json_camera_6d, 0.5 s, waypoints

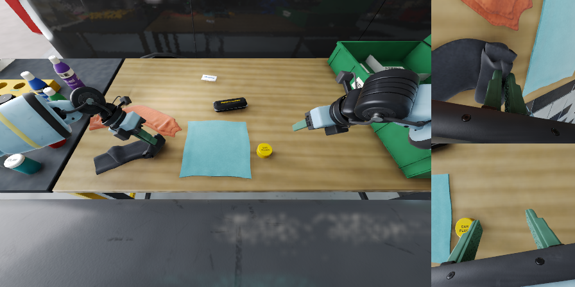R 288 -56 481, -7 13 99, 98 -15 8, 65. L -227 -8 549, 52 50 69, 83 -13 -54, 7. Base. Head 0 58. Camera 517, 0 -53 -85
{"right": {"position": [0.288, -0.056, 0.481], "rotation": [-0.161, -0.980, 0.114, 0.985, -0.152, 0.085], "gripper": 0.065}, "left": {"position": [-0.227, -0.008, 0.549], "rotation": [0.183, -0.853, 0.488, 0.832, -0.131, -0.539], "gripper": 0.007}, "base": [0.000, 0.000, 0.000], "head": [0.002, 1.010]}

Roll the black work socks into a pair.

{"right": {"position": [0.288, -0.056, 0.481], "rotation": [-0.161, -0.980, 0.115, 0.985, -0.152, 0.084], "gripper": 0.065}, "left": {"position": [-0.264, -0.001, 0.566], "rotation": [-0.041, -0.864, 0.503, 0.730, -0.369, -0.575], "gripper": 0.005}, "base": [0.000, 0.000, 0.000], "head": [0.002, 1.009]}
